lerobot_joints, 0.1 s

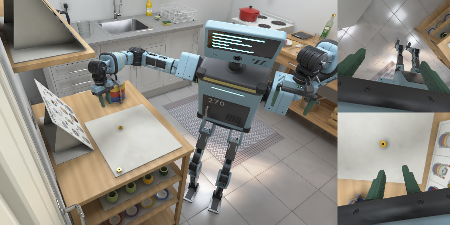R joints 56 93 -25 88 -78 97 -76, 383 -598 176, 4 17 -98, 96 -27 -1, 34. L joints 18 140 40 105 147 -97 40, 341 266 435, 0 0 -100, 0 -100 0, 110. Torso joints 439. Base. Camera 1235 118 970, -73 -29 -62, -41 91 6
{"right_j1.pos": 55.9, "right_j2.pos": 93.1, "right_j3.pos": -24.6, "right_j4.pos": 87.9, "right_j5.pos": -77.7, "right_j6.pos": 96.8, "right_j7.pos": -76.5, "right_grip.pos": 31, "left_j1.pos": 17.9, "left_j2.pos": 140.4, "left_j3.pos": 39.7, "left_j4.pos": 105.3, "left_j5.pos": 146.8, "left_j6.pos": -96.9, "left_j7.pos": 40.5, "left_grip.pos": 100, "t1.pos": 439.1, "forward.pos": 0.0, "left.pos": 0.0, "turn_left.pos": 0.0}

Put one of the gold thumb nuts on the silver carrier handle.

{"right_j1.pos": 66.4, "right_j2.pos": 85.7, "right_j3.pos": -35.1, "right_j4.pos": 84.2, "right_j5.pos": -81.1, "right_j6.pos": 96.5, "right_j7.pos": -75.5, "right_grip.pos": 31, "left_j1.pos": 18.1, "left_j2.pos": 140.5, "left_j3.pos": 39.7, "left_j4.pos": 105.1, "left_j5.pos": 146.9, "left_j6.pos": -97.1, "left_j7.pos": 40.5, "left_grip.pos": 100, "t1.pos": 437.8, "forward.pos": -0.1, "left.pos": 0.3, "turn_left.pos": 0.0}
